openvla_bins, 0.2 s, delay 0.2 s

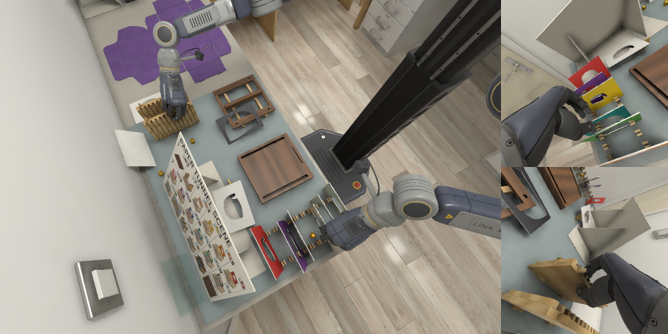R -265 -185 801, -43 50 75, 46 84 -29, 10, tips 17 35 124, 24 60 125, 10 60 125, -10 42 56, -22 42 51. L 223 164 633, 8 30 95, 86 -50 9, 12, tips 15 -33 124, 23 -60 125, 6 -60 126, -10 -40 66, -21 -39 60. Base. Camera 813, -1 -33 -94

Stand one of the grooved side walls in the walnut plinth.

128 122 113 128 128 128 0 129 129 128 128 128 128 128 128 128 128 128 128 128 128 128 128 128 128 128 128 128 33 128 128 128 128 128 128 128 128 128 128 128 128 128 128 128 128 128 128
